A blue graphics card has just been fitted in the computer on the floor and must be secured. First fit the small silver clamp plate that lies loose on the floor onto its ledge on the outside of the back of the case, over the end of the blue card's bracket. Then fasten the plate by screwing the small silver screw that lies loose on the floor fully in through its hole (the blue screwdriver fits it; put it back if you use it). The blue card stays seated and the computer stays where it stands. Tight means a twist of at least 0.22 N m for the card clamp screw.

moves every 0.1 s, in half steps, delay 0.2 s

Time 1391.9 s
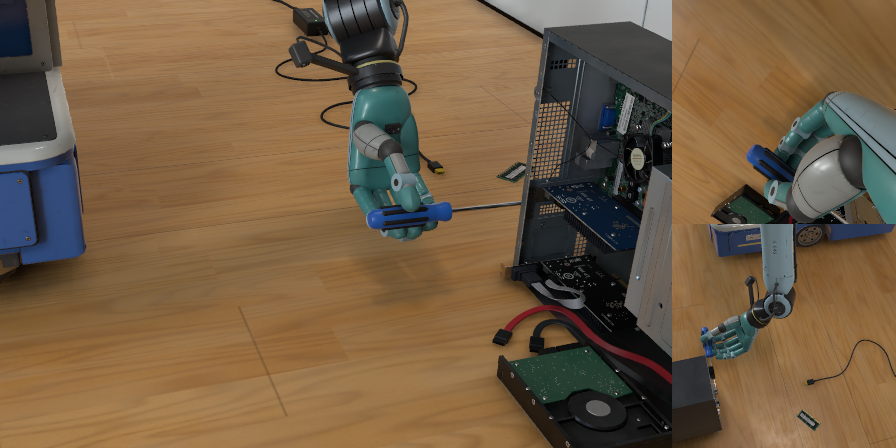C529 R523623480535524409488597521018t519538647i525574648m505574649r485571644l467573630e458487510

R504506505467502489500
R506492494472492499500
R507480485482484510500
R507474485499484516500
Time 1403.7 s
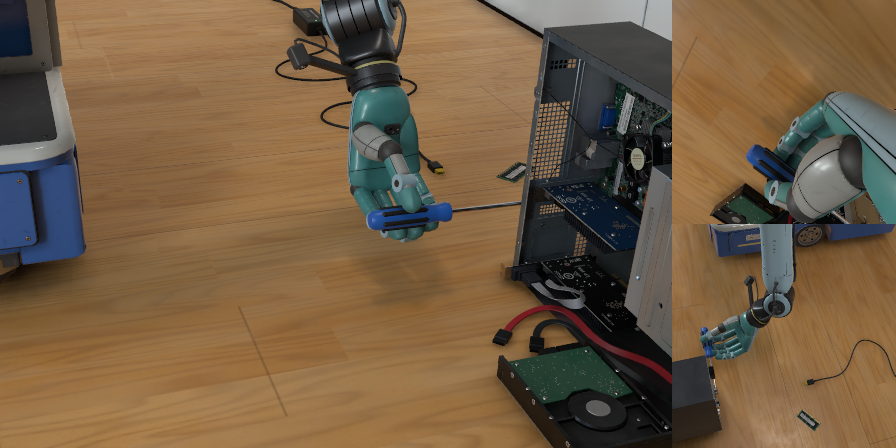C529 R523622481534524409488597521018t518538647i526574649m506574649r485571644l467573630e458487510

R503506502466500491500
R505500489473488495500
R507492476484478499500
R507488476501478506500
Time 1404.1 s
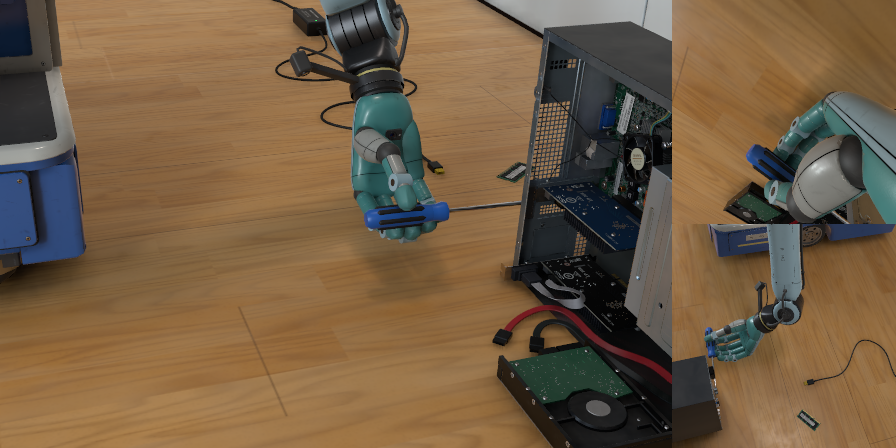C529 R523623482531510405493599508018t518538647i526574649m506574649r485570644l467573630e453499512

R508488484518486509500
R506488494530494512500
R504486500532500513500
R504484509525506513500
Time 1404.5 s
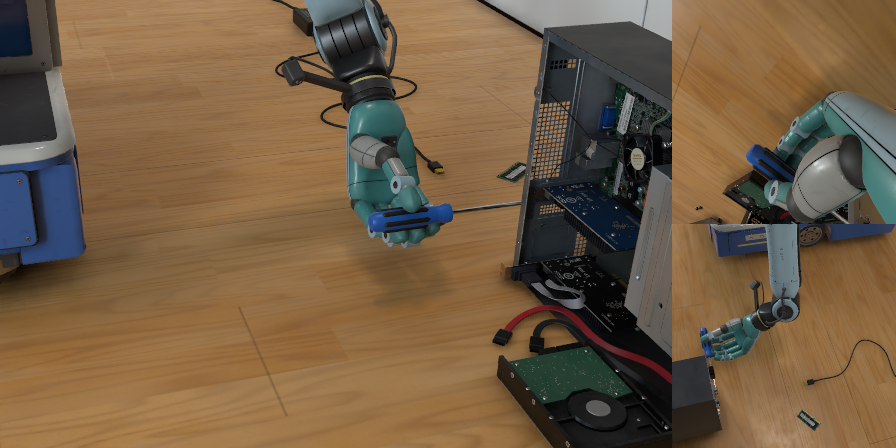C529 R523622479540511409490599508018t518538647i526574649m506574649r485570644l467573630e455491510

R503482518512512512500
R503488518494512506500
R503496514479508499500
R503502507469504493500
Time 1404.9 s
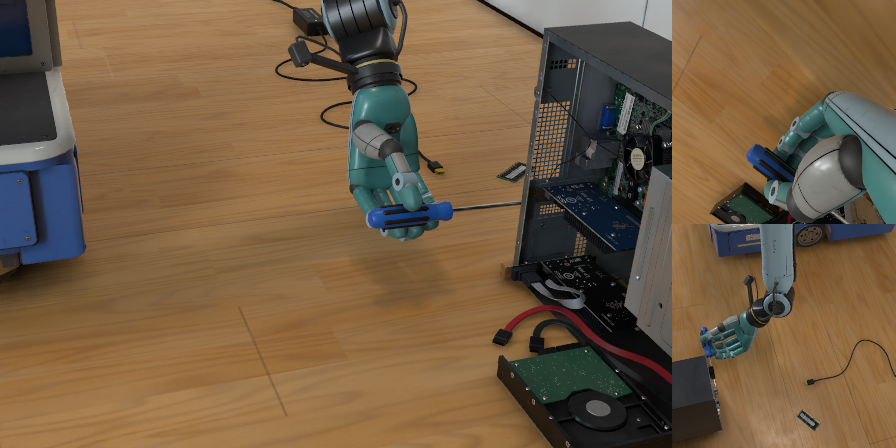C529 R523621480536524410484597519018t518538647i526574649m506574649r485571644l467573630e459485510

R502506504467500489500
R503510502476498485500
R503514499488496485500
R503512499496496488500
